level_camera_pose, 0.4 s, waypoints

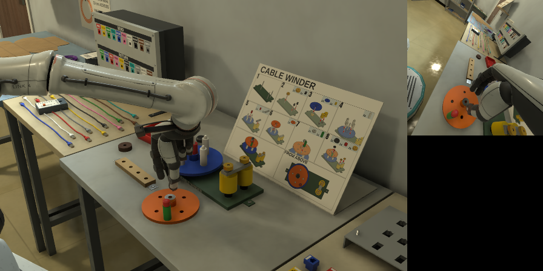R -100 609 989, 0 100 1, -38 -1 93, 36, tips 21 38 176, 34 95 178, 9 95 178, -14 57 93, -30 55 85. Base. Camera 700, -1 45 89, 100 2 0
R475652497500600501462499593036t500500500i500500500m500500500r500500500l500500500 B500500500

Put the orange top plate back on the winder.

R475668497500600501462500593036t500501500
